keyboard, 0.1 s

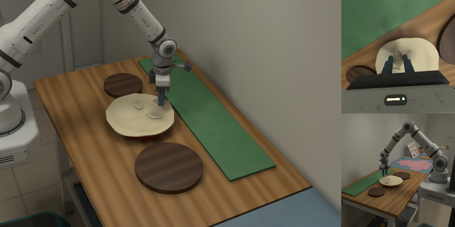R 19 1036 1387, 0 100 0, 5 0 -100, 28. Base. Camera 1125, 3 62 78, 100 -5 0

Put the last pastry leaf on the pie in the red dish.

> a11 s7 q5 x1
